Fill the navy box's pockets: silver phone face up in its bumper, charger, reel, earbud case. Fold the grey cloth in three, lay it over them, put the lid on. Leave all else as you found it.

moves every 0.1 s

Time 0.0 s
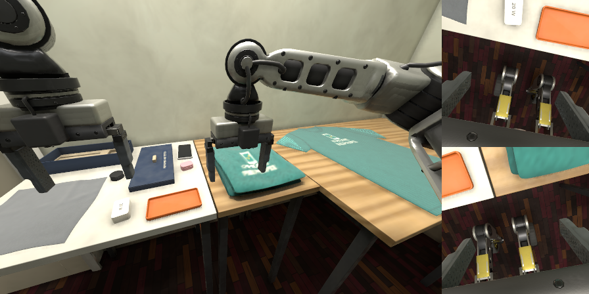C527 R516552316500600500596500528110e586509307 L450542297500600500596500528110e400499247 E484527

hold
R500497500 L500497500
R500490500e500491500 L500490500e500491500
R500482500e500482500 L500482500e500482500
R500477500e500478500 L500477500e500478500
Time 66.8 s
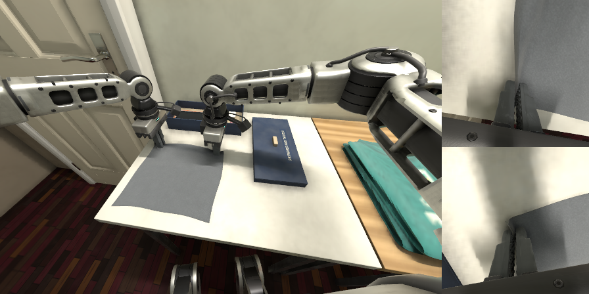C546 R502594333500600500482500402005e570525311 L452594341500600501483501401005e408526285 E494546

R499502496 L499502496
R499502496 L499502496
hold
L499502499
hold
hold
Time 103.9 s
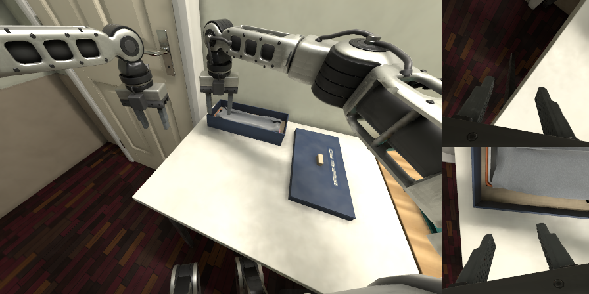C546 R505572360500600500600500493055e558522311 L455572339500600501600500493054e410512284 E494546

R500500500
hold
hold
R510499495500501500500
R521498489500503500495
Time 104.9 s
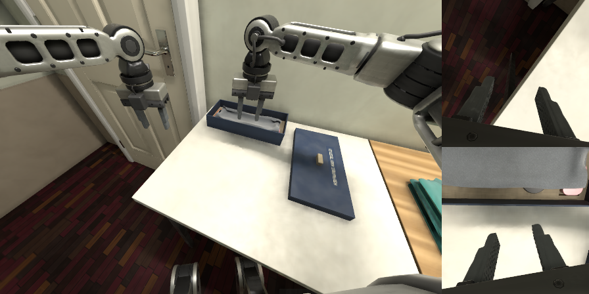C546 R530569347500600501599501484044e587521306 L456572339500600500600500493054e410512284 E494546

R546495477499506500497
R546495477499506500500
R545495476499505499496
R545495476500505499500
R546495477500505500497
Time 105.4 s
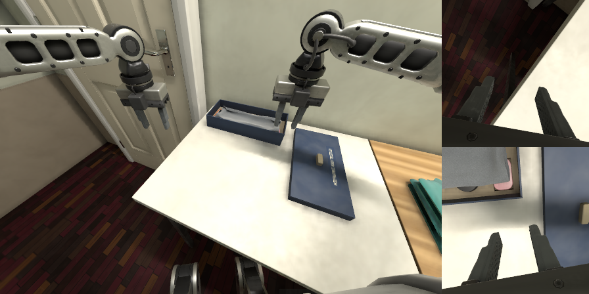C546 R553567335500600501597500474037e610521292 L456572339500600500600500493054e410512284 E494546

R546495477499505500500
R545495477499506500500
R542496478499505499500
R538496480499504499496
R529497485499503500500
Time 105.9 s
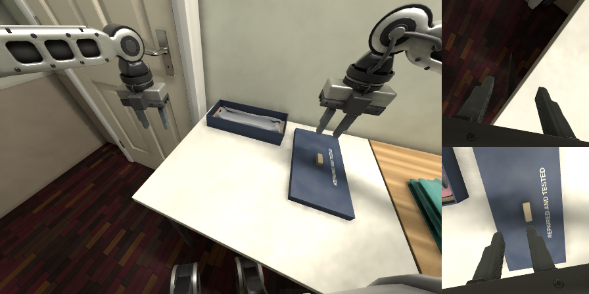C546 R578564322500600500593500465030e626524273 L456572339500600500600500493054e410512284 E494546

R519498490500503500500
R509499496
R503500499
hold
R500500500
R500502500
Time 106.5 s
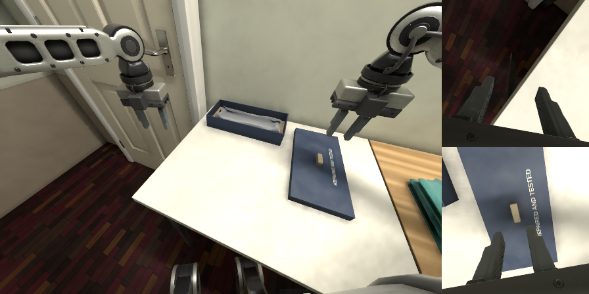C546 R582564320500600500593500463030e629525268 L456572339500600500600500493054e410512284 E494546

R500511500
R500523499
R500534500e502504495
R500540500499500500500
R500536499
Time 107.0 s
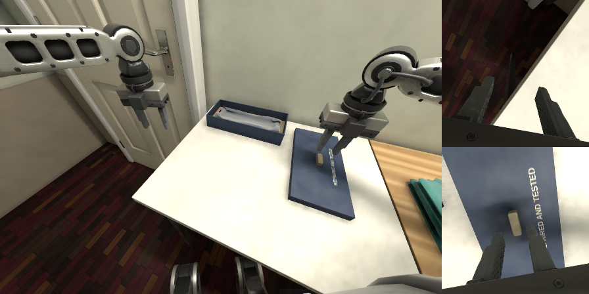C546 R582580320500600499593499463030e629527267 L456572339500600500600500493054e410512284 E494546

R500530499
R500522500
R500517500
R500509500
R500503500
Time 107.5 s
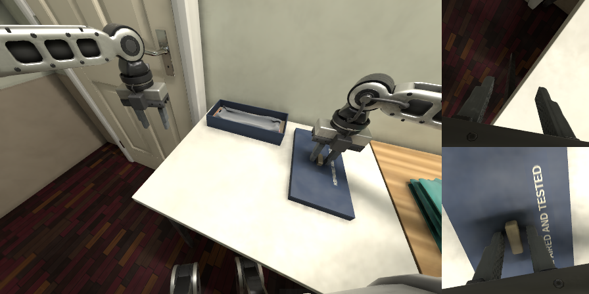C546 R582589320500600499593500463030e630530267 L456572339500600500600500493054e410512284 E494546

hold
R500500500500500500471
hold
hold
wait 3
R500488500
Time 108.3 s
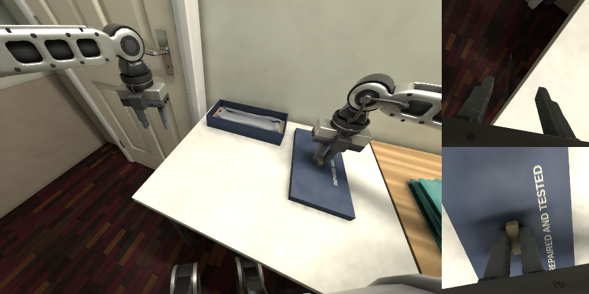C546 R582589320500600499593500463013e630530267 L456572339500600500600500493054e410512284 E494546

R500476500
R499466501
R497462502500502500500
R488470509500512500500
R479482516500522500500
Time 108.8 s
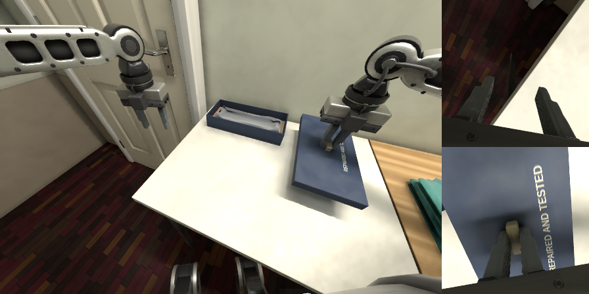C546 R579573322500600500590500455013e628526270 L456572340500600500600500493054e410512284 E494546

R474492520500527500500e483491529
R473499521500528500500
R473501521500529500500
R473501520500529500500
R473501521501528500500
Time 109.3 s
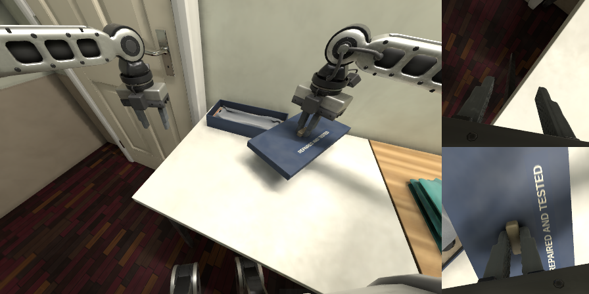C546 R565571333500600499554499416013e618523285 L456572339500600500600500493054e410512284 E494546

R473501521501528500500
R473501521500529500500
R473500521500529499500
R473500520501529499500e473493520
R473501520501528500500
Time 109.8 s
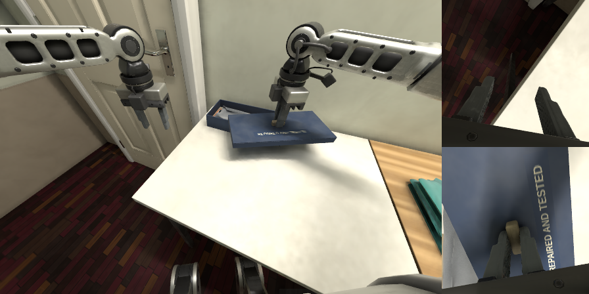C546 R551572343501600499507499400013e603522298 L456572339500600500600500493054e410512284 E494546

R474500520501527500500
R477501517500524500500
R482500513500518500500
R489500509501512500500
R495500504501506500500
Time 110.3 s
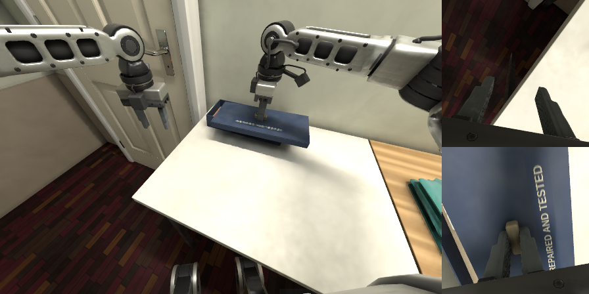C546 R539572352501600499464499407013e591521304 L456572339500600500600500493054e410512284 E494546

hold
hold
R496500511501500501500
R492500523
R490500530502500500500
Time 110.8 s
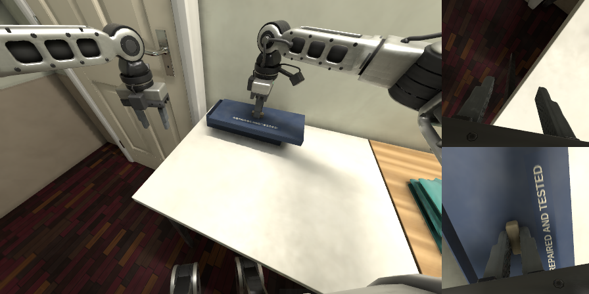C546 R537572356500600500461500408013e587521306 L456572339500600500600500493054e410512284 E494546

R490500531503499500500
R491500528
R492501523502500500500
R495504513
R498507505
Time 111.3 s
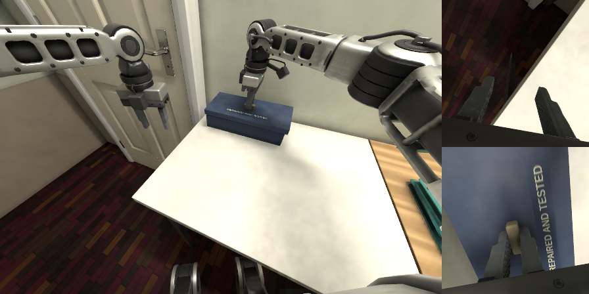C546 R532573370500600503461503408013e574522310 L456572339500600500600500493054e410512284 E494546

R499505503
R498502504
R499503504498500500500
R499507503497500500500
R499509502498499500500
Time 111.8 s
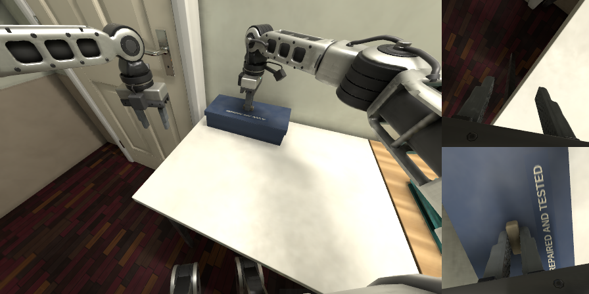C546 R531576372500600500461500408013e569524311 L456572339500600500600500493054e410512284 E494546

R500509501
R500508501
R500508501
R500505501
hold
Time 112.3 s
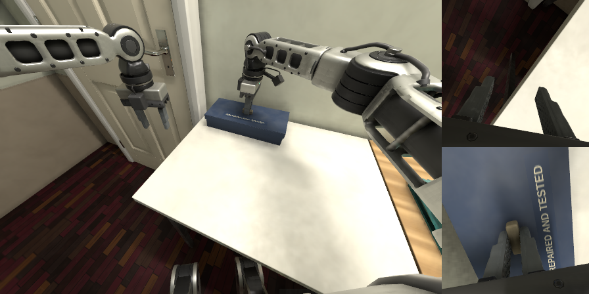C546 R531580373500600500462500408013e569526311 L456572339500600500600500493054e410512284 E494546

R500502500
hold
hold
R500501500
R500500500500500500515
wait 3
R500498500
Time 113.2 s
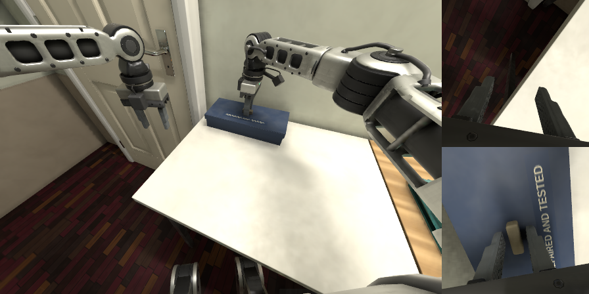C546 R531580373499600500462500408028e569526311 L456572339500600500600500493054e410512284 E494546

R500490500
R500480500
R500471497
R502466491
R505471478
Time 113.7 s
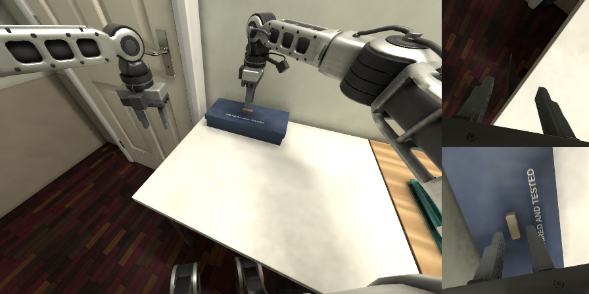C546 R532570371499600500462500408028e571520310 L456572339500600500600500493054e410512284 E494546

R508480465
R510487458
R510489457
R509490459
R508492463
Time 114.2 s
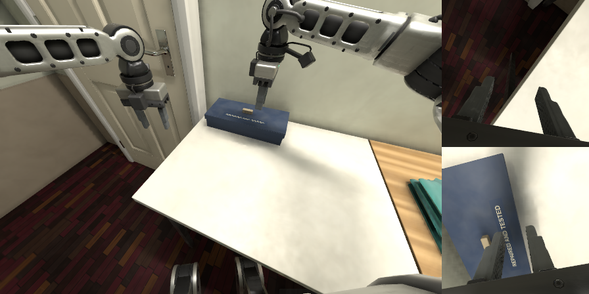C546 R537559350499600501462501408028e592516303 L456572339500600500600500493054e410512284 E494546

R505494472e517493490
R503496482e509494494
R502499491e504499498
R501501497499500500500
hold
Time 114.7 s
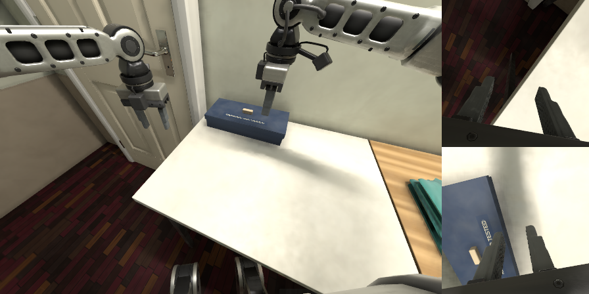C546 R538558341499600500462500408028e597515300 L456572339500600500600500493054e410512284 E494546

hold
hold
hold
hold
hold
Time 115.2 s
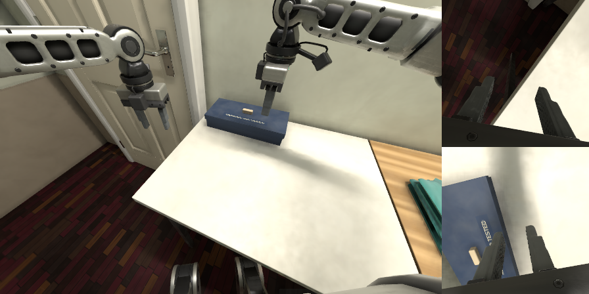C546 R538558341499600500462500408028e597515300 L456572339500600500600500493054e410512284 E494546

hold
hold
hold
hold
hold
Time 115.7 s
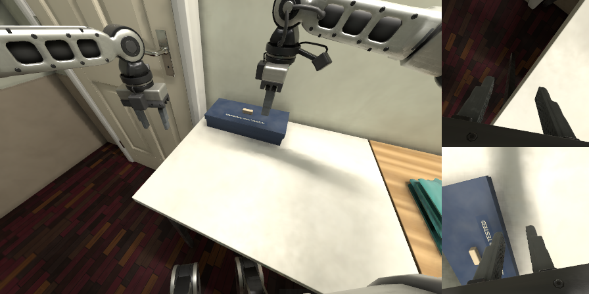C546 R538558341499600500462500408028e597515300 L456572339500600500600500493054e410512284 E494546

done
